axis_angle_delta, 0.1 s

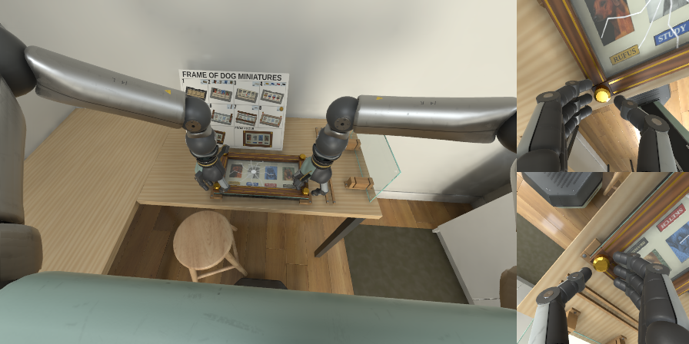R 488 -144 59, 1 4 -100, 66 75 4, 32, tips 0 -26 144, 23 24 146, 0 24 147, -23 23 146. L 470 179 58, 1 3 -100, -49 -87 -3, 32, tips 0 26 145, 23 -24 147, 0 -24 147, -23 -24 146. Base. Head 4 54. Camera 128 5 643, 58 4 -82, 7 -100 0

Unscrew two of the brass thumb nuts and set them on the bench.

right position: -0.4 -0.2 -0.2; rotation: -0.02 0.02 -1.00 25.8; gripper: 3.2; thumb: 0.0 0.0 0.0; index: 0.0 0.0 0.0; middle: 0.0 0.0 0.0; ring: 0.0 0.0 0.0
left position: 0.2 0.3 -0.1; rotation: 0.00 0.00 -1.00 25.7; gripper: 3.2; thumb: 0.0 0.0 0.0; index: 0.0 0.0 0.0; middle: 0.0 -0.1 0.0; ring: 0.0 0.0 0.0
base: 0.0 0.0 0.0
head: -0.1 -0.1
